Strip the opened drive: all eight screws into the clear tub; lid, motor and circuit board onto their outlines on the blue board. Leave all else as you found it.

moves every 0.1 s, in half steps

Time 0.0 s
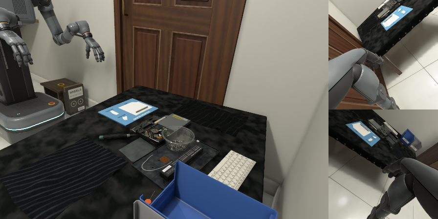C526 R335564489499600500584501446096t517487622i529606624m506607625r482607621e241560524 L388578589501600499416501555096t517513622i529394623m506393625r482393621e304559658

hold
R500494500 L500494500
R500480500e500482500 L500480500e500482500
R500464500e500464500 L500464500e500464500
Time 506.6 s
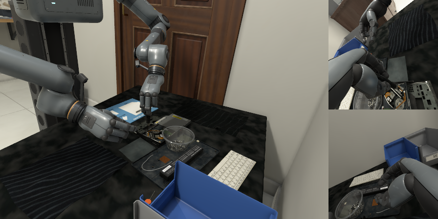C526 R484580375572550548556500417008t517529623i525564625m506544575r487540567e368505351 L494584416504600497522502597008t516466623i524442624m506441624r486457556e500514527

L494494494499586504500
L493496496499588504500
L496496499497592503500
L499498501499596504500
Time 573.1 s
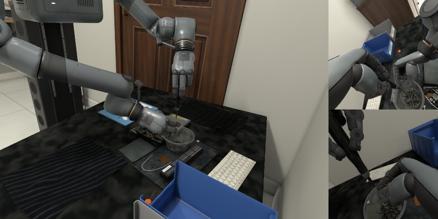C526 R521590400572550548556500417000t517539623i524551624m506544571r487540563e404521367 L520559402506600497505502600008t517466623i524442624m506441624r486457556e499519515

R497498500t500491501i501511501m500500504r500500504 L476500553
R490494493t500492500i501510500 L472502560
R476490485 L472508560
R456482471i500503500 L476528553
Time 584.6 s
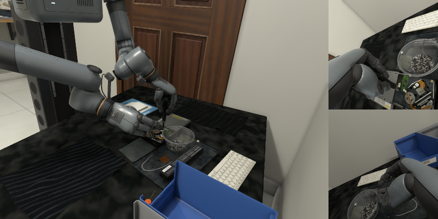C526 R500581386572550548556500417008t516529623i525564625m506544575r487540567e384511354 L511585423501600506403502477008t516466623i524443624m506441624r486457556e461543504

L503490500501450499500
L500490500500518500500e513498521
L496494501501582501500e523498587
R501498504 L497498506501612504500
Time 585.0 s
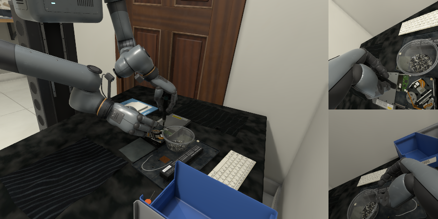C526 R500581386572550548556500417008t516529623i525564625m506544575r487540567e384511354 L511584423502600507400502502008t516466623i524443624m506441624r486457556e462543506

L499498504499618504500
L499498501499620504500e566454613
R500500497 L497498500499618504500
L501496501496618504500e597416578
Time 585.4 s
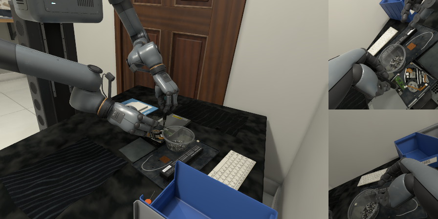C526 R500581386572550548556500417008t516529623i525564625m506544575r487540567e384511354 L510584424505600505438500578008t516466623i524442624m506441624r486457556e475534528

R499500499 L504496504494616506500
L506496503496606504500
L506496500496590504500
L503496500496584504500
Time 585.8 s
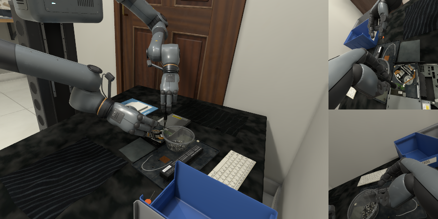C526 R500581386572550548556500417008t516529623i525564625m506544575r487540567e384511354 L511585424505600500501500600008t516466623i524442624m506441624r486457556e497513534

L497496497497584503500
L490496493497588503500
L491496497497592506500
L499496501497596506500
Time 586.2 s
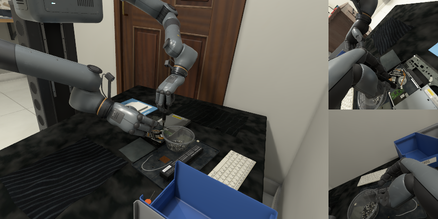C526 R500581386572550548556500417008t516529623i525564625m506544575r487540567e384511354 L510585424501600496568502573008t516466623i524442624m506441624r486457556e508502523

L503496503496602504500
L504500504496610504500
L506500503496616504500
L504498499499620504500e499496376
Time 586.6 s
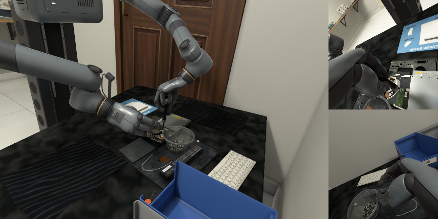C526 R500581386572550548556500417008t516529623i525564625m506544575r487540567e384511354 L511586426495600495600505499008t516466623i524442624m506441624r486457556e510505504

L503498497499616501500e496482381
L503498497497616500500
L503498497497618500500
L500498497499618499500e488486438
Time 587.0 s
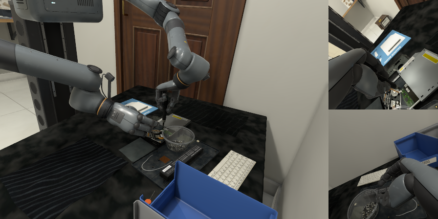C526 R500581386572550548556500417008t516529623i525564625m506544575r487540567e384511354 L512585425492600499564504423008t516466623i524442624m506441624r486457556e508502483

L500500497499598499500
R501500501 L500502500499566499500
L499504501500534497500
L499504501500514497500
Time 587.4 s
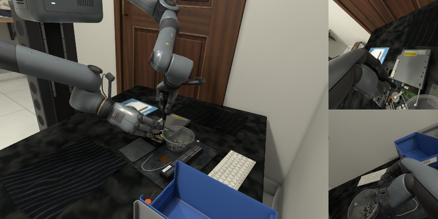C526 R500581387572550548556500417008t516529623i525564625m506544575r487540567e384511354 L512586425493600501527503404008t516466623i524442624m506441624r486457556e507500478

R499500499 L499502499
hold
L499500499
hold
L500500500
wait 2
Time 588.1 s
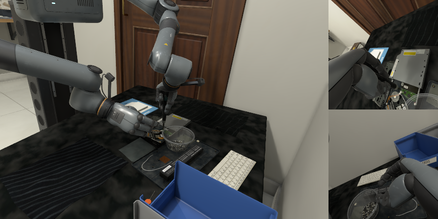C526 R500581386572550548556500417008t516529623i525564625m506544575r487540567e384511354 L512586425494600501525503403008t516466623i524442624m506441624r486457556e507500477

L500496500
L500494500
L501498501
L500504503
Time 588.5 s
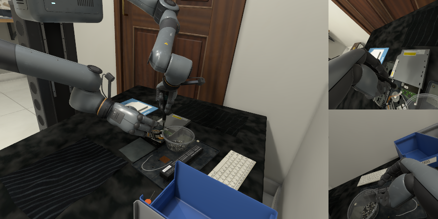C526 R500581386572550548556500417008t516529623i525564625m506544575r487540567e384511354 L512586425494600501525503403008t516466623i524442624m506441624r486457556e507500478

hold
hold
hold
L500502500500480500500
L500504500500456500500
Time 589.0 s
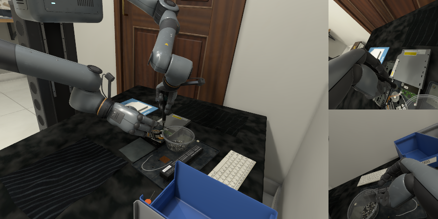C526 R500581386572550548556500417008t516529623i525564625m506544575r487540567e384511354 L512586425494600501531503405008t516466623i524442624m506441624r486457556e507501478

L500504503500426500500e504506521
L499502504500400500500
L499502504500388500500
L499502504500386500500e516510583
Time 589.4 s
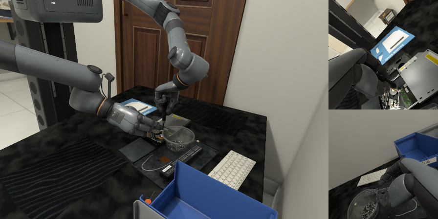C526 R500581386572550548556500417008t516529623i525564625m506544575r487540567e384511354 L511587425495600497584503446008t516466623i524443624m506441624r486457556e509503487

L497502503500386500500
L496502501500384500500
L493502501500386500500e500500612
L494502500499386499500
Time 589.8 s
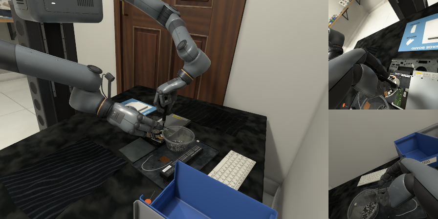C526 R500581386572550548556500417008t516529623i525564625m506544575r487540567e384511354 L511587426499600495596502528008t516466623i524443624m506441624r486457556e510504508

L493500499499392499500
L493500496499402499500
L494502494499412499500
L496502496497418500500
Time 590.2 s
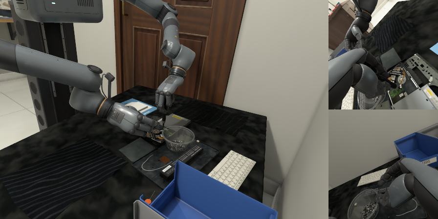C526 R500581386572550548556500417008t516529623i525564625m506544575r487540567e384511354 L510586425504600496552501586008t516466623i524443624m506441624r486457556e508502526

L499500499497422500500
L503500500499424499500e438568546
L506502500497418497500
L503502500499406496500
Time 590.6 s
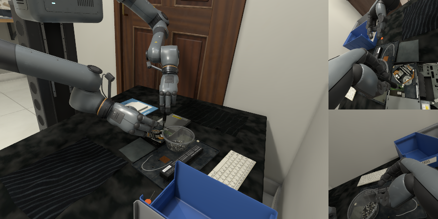C526 R500581386572550548556500417008t516529623i525564625m506544575r487540567e384511354 L510586424505600498495502600008t516466623i524443624m506441624r486457556e496514535

L500502500500394497500
L499502496500386497500
L499502496501384496500
L499502496501384496500e411570407
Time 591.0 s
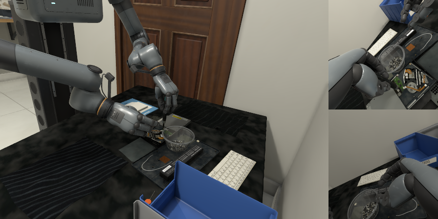C526 R500581386572550548556500417008t516529623i525564625m506544575r487540567e384511354 L511585424505600503424502565008t516466623i524443624m506441624r486457556e472536527

L499502496501384496500
L500504497501384496500e445532382
L500502497503390497500e478510386
L500496497503412497500
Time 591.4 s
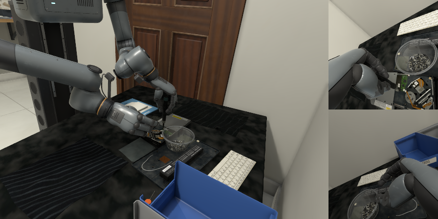C526 R500581386572550548556500417008t516529623i525564625m506544575r487540567e384511354 L511585423501600506401502485008t516466623i524443624m506441624r486457556e461543504

L503492500503450497500
L500490500501518501500
L497492503500582503500
R500498503 L497496506500612503500
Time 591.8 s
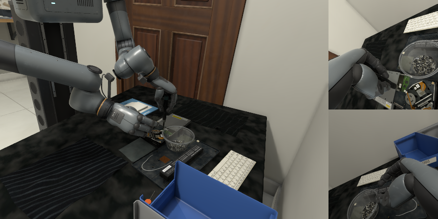C526 R500581386572550548556500417008t516529623i525564625m506544575r487540567e384511354 L511584423501600507400502491008t516466623i524443624m506441624r486457556e462543506

L497498503499620504500
L497498500499620504500e567454611
R500500497 L499498499499618504500
L501498501497620506500
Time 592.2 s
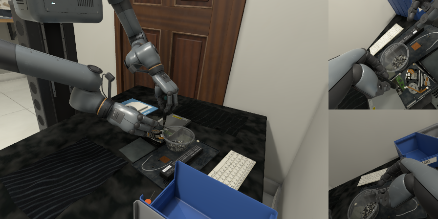C526 R500581386572550548556500417008t516529623i525564625m506544575r487540567e384511354 L511584424505600505423500563008t516466623i524443624m506441624r486457556e475534528

L504496504496616504500e608396556
L504496504494602503500
L506496503496590504500
L503496500497584506500
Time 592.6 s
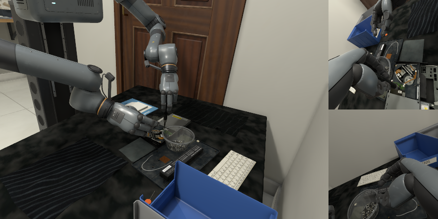C526 R500581386572550548556500417008t516529623i525564625m506544575r487540567e384511354 L511585424505600500501500600008t516466623i524442624m506441624r486457556e497513534

L499496496496584504500
L490496493496586504500
L491496497497592503500
L496496501497596506500
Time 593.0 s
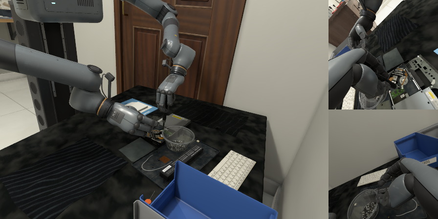C526 R500581386572550548556500417008t516529623i525564625m506544575r487540567e384511354 L510585424502600496554502584008t516466623i524442624m506441624r486457556e508502524

L503498503497604506500
L506498503496610504500
L506498503496616504500
L503500500497618503500
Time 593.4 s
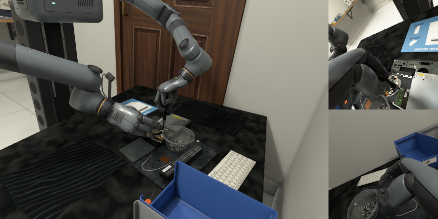C526 R500581386572550548556500417008t516529623i525564625m506544575r487540567e384511354 L511585425496600494599505511008t516466623i524442624m506441624r486457556e510504503

L503500497499618501500e495484383
L503498497499618501500
L503496497497616500500e487484417
L500500497499618499500
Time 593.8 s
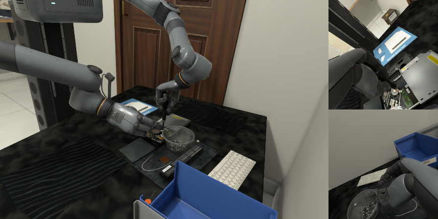C526 R500581386572550548556500417008t516529623i525564625m506544575r487540567e384511354 L512585425491600498572505431008t516466623i524442624m506441624r486457556e508502482

L500500497497600497500
R500500503 L497502500500566497500
L499504501500534497500
L499504501499514499500
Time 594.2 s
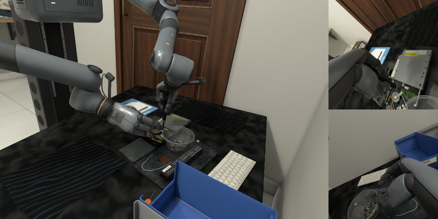C526 R500581387572550548556500417008t516529623i525564625m506544575r487540567e384511354 L512586425493600502527503404008t516466623i524442624m506441624r486457556e507500478

L500502500
R499500499 L499502499
hold
hold
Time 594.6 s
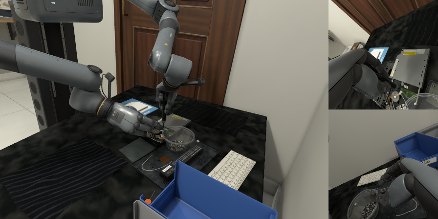C526 R500581386572550548556500417008t516529623i525564625m506544575r487540567e384511354 L512586425493600501525503403008t516466623i524442624m506441624r486457556e507501478

hold
L500496503
L500494503
L501498501
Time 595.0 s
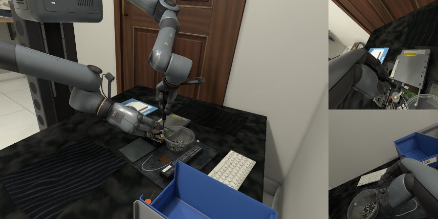C526 R500581386572550548556500417008t516529623i525564625m506544575r487540567e384511354 L512586425493600501525503403008t516466623i524442624m506441624r486457556e507500478

L500502500
L500504500
hold
hold
hold
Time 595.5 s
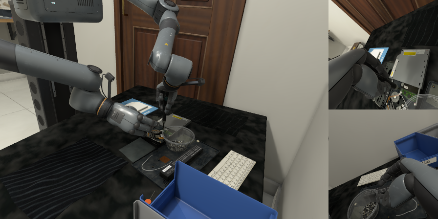C526 R500581386572550548556500417008t516529623i525564625m506544575r487540567e384511354 L512586425493600501525503403008t516466623i524442624m506441624r486457556e507501478

L499496501
L499494501
L500498500
L500502500
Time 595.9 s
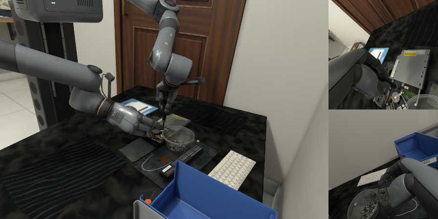C526 R500581386572550548556500417008t516529623i525564625m506544575r487540567e384511354 L512586425493600501525503403008t516466623i524442624m506441624r486457556e507500478

L500504500
hold
hold
hold
L500502500500482500500e501498499
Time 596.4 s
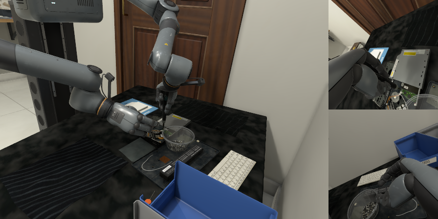C526 R500581386572550548556500417008t516529623i525564625m506544575r487540567e384511354 L512586425493600501525503403008t516466623i524442624m506441624r486457556e507501478

L499504501500458500500
L499502501500426500500
L499502504500400500500
L499502504500388500500e515510562
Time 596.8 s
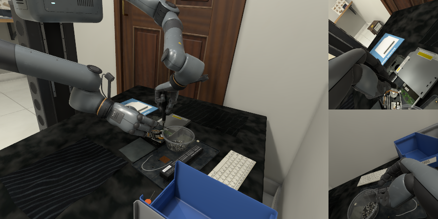C526 R500581386572550548556500417008t516529623i525564625m506544575r487540567e384511354 L511587425494600498570503428008t516466623i524443624m506441624r486457556e508502483

L499502504500384500500
L497502503500386500500
L496502501500386500500e507502610
L494502500500384500500
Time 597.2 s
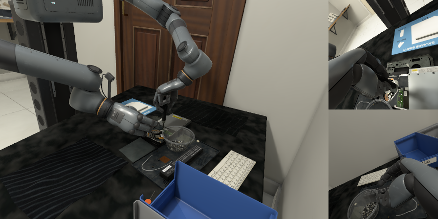C526 R500581386572550548556500417008t516529623i525564625m506544575r487540567e384511354 L511587426498600494600502506008t516466623i524443624m506441624r486457556e511503503

L494500500500386500500
L494500497499396499500
L493502496499404499500
L496502496499412499500
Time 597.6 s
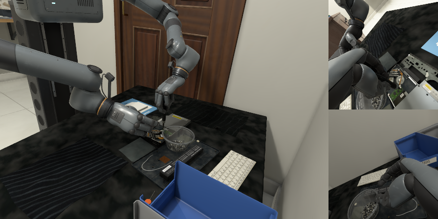C526 R500581386572550548556500417008t516529623i525564625m506544575r487540567e384511354 L510586425503600495565501576008t516466623i524443624m506441624r486457556e509502523

L497502497499416499500
L499500499499420499500
L501500499497422497500e437568547
L506502500497418497500
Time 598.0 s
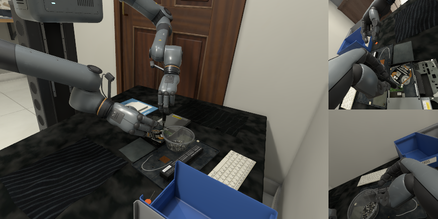C526 R500581386572550548556500417008t516529623i525564625m506544575r487540567e384511354 L510586424505600498510502599008t516466623i524443624m506441624r486457556e500509534

L503502500500406497500
L500502500500396497500
L497502497500388494500
L499502496500384494500
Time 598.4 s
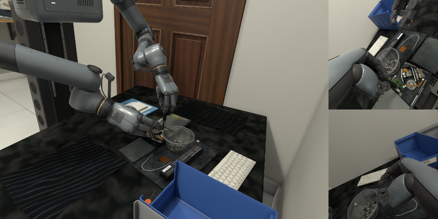C526 R500581386572550548556500417008t516529623i525564625m506544575r487540567e384511354 L510585424505600501439502579008t516466623i524443624m506441624r486457556e478531532

R501500499 L500502494501382496500e409574405
L501502496503384497500
L500502497503386497500e445532382
L499502499503390497500e476510387
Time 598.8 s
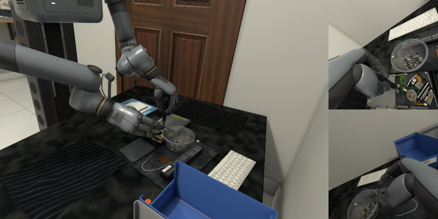C526 R500581386572550548556500417008t516529623i525564625m506544575r487540567e384511354 L511585423502600505400502505008t516466623i524443624m506441624r486457556e461543510

L501496499503414497500
L504490499503450497500
L500490500503520500500e513500518
L496494501501582501500e522498586
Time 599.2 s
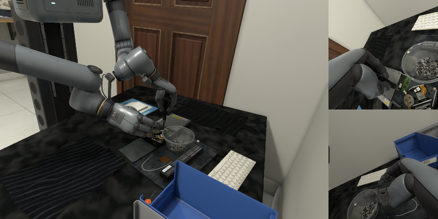C526 R500581386572550548556500417008t516529623i525564625m506544575r487540567e384511354 L511584423501600507404503474008t516466623i524443624m506441624r486457556e461543500

R500498503 L494498506500610503500
L497496503499618504500
L499498501499618504500e566454610
L497498500499620504500
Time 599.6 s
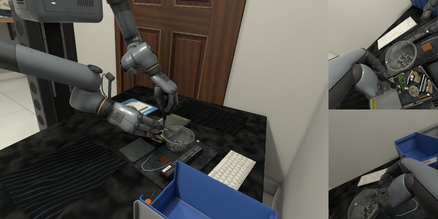C526 R500581386572550548556500417008t516529623i525564625m506544575r487540567e384511354 L511584424504600505416501554008t516466623i524443624m506441624r486457556e471538524

L500496503496620504500e597416578
L504496504496616504500
L507496504496602504500
L506496500496590504500
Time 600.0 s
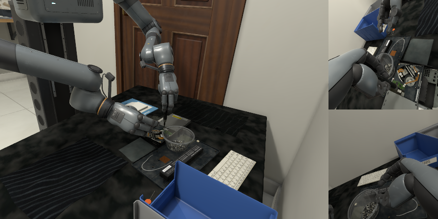C526 R500581386572550548556500417008t516529623i525564625m506544575r487540567e384511354 L511584425505600500485501599008t516466623i524442624m506441624r486457556e492518536

R499500499 L501496499497584503500
L497496497497584503500
L491496494497584503500
L493496496497590503500
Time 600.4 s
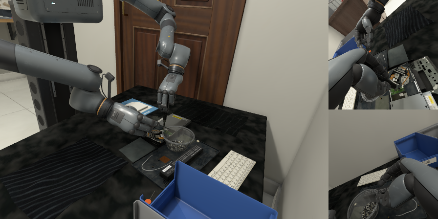C526 R500581386572550548556500417008t516529623i525564625m506544575r487540567e384511354 L510585424503600497545501589008t516466623i524443624m506441624r486457556e507502528

L497496500496598504500
L501498504497604506500
L504500504499610504500
L506500503497616503500
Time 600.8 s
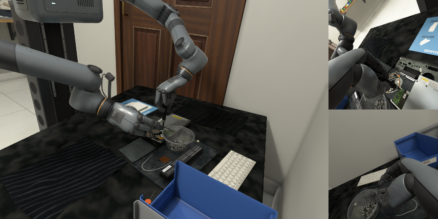C526 R500581386572550548556500417008t516529623i525564625m506544575r487540567e384511354 L511585425498600495594504534008t516466623i524442624m506441624r486457556e510504510

L506498500497618503500e500496380
L504498499499618501500e498484380
L503498497499618501500
L503498497499618501500e485486412
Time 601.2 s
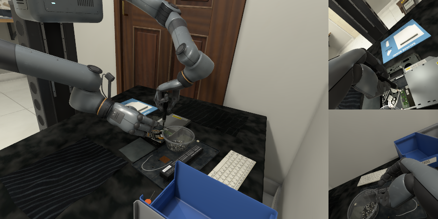C526 R500581386572550548556500417008t516529623i525564625m506544575r487540567e384511354 L512585425493600497586505449008t516466623i524442624m506441624r486457556e509502487

L500498497499618499500
L500500497497602497500
R501500501 L499502499500568497500
L499504501500536497500
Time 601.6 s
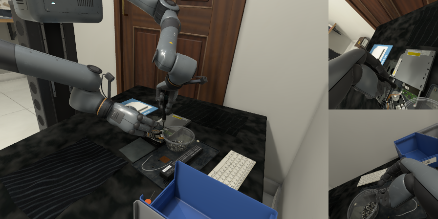C526 R500581386572550548556500417008t516529623i525564625m506544575r487540567e384511354 L512585425492600500535503407008t516466623i524442624m506441624r486457556e507500478

R501500501 L499504501
L500502500500504500500
R499498499
L499500499
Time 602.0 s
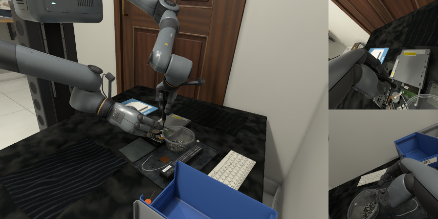C526 R500581386572550548556500417008t516529623i525564625m506544575r487540567e384511354 L512586425493600501525503403008t516466623i524442624m506441624r486457556e507500478

hold
hold
hold
L500496500
L503494500
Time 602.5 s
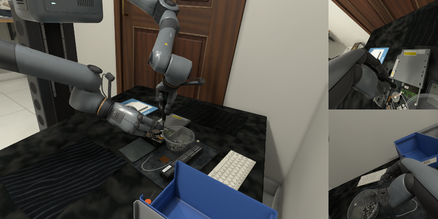C526 R500581386572550548556500417008t516529623i525564625m506544575r487540567e384511354 L512586425493600501525503403008t516466623i524442624m506441624r486457556e507500478

L503498500
L500504500
hold
hold
